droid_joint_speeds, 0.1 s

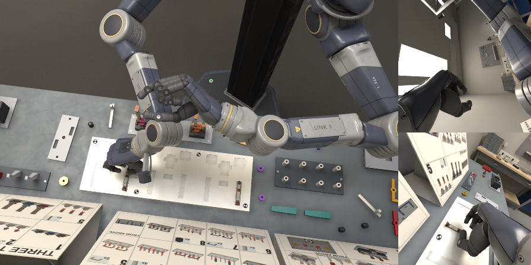R joints -4 68 -74 54 25 -96 119, 619 -18 49, 18 10 -98, 49 -87 0, 8, tips 18 31 106, 18 63 108, 6 43 74, -10 41 66, -22 39 60. L joints 56 79 -78 101 -7 28 29, 526 35 399, 78 -63 -7, 54 71 -45, 12, tips 15 -28 124, 15 -66 125, 6 -44 74, -10 -40 66, -21 -39 60. Torso joints 595. Base. Camera 705 274 1006, -30 -19 -93, -60 80 2

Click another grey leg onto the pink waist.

[-0.08, 0.00, -0.01, -0.14, 0.01, 0.00, -0.05, 0.92, 0.000, 0.000, 0.000, 0.000, 0.000, 0.000, 0.000, 0.000, 0.000, 0.000, 0.000, 0.000, 0.000, 0.000, 0.000, 0.00, 0.00, 0.00, 0.00, 0.00, 0.00, 0.00, 0.87, 0.000, 0.000, 0.000, 0.000, 0.000, 0.000, 0.000, 0.000, 0.000, 0.000, 0.000, 0.000, 0.000, 0.000, 0.000, 0.000, 0.000, 0.000, 0.00]
